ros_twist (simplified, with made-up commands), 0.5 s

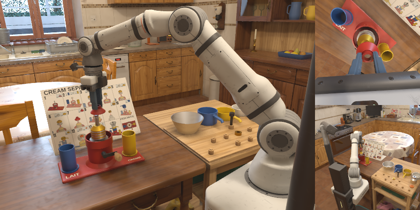R 632 289 255, 0 0 -100, 55 -83 0, 25. Base. Camera -256 676 582, 75 -57 -33, -61 -79 -3

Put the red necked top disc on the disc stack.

twist: {linear: {x: 0.004, y: 0.012, z: -0.012}, angular: {x: 0.00, y: 0.00, z: 0.00}}
gripper: {position: 0.017}
cmd_vel: {linear: {x: 0.000, y: 0.000}, angular: {z: 0.000}}
